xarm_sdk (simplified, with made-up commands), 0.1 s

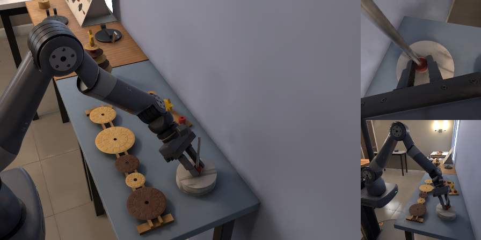R 619 -79 937, 40 -59 -70, -83 -56 -1, 26. Base. Camera 240 -704 1745, 35 68 -65, 90 -43 3
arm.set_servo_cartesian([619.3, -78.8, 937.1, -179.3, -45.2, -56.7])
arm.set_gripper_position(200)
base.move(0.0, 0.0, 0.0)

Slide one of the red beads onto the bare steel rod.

arm.set_servo_cartesian([619.3, -78.9, 936.4, -179.3, -45.2, -56.7])
arm.set_gripper_position(285)
base.move(0.0, 0.2, 0.0)
